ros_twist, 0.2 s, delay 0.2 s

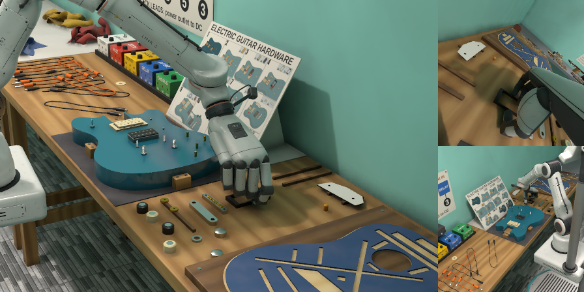R 580 -349 800, 1 -3 -100, 10 -99 3, 28, tips 23 32 155, 23 101 156, 9 62 105, -14 57 93, -31 55 85. Base. Camera -66 -1515 1520, 40 82 -41, 90 -43 2

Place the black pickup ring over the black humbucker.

twist: {linear: {x: 0.000, y: 0.000, z: 0.000}, angular: {x: 0.00, y: 0.00, z: 0.00}}
gripper: {position: 0.026}
thumb: {thumb_x: 0.003, thumb_y: 0.021, thumb_z: -0.003}
index: {index_x: 0.003, index_y: -0.015, index_z: -0.003}
middle: {middle_x: 0.000, middle_y: 0.000, middle_z: 0.000}
ring: {ring_x: 0.000, ring_y: 0.000, ring_z: 0.000}
little: {little_x: 0.000, little_y: 0.000, little_z: 0.000}
cmd_vel: {linear: {x: 0.000, y: 0.000}, angular: {z: 0.00}}
